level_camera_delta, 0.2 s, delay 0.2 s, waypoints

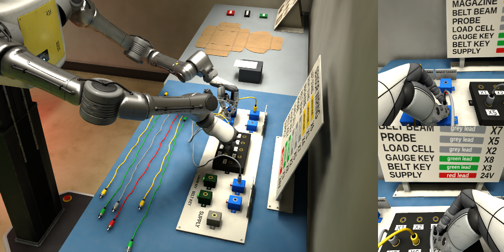R 149 855 1132, 19 87 46, 82 11 -56, 3, tips 16 32 134, 19 54 135, 7 49 68, -11 47 61. L 166 854 1334, 7 86 -50, -100 3 -10, 0, tips 17 -40 134, 18 -62 136, 7 -49 68, -11 -47 61. Base. Camera 926, 0 57 82, 100 -1 0

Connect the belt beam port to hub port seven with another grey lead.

R500503500500500500497t503529490i505473486m500499501r500499501 L500503501500500500500t503472488i504527487m500500500r500500500 B500500500
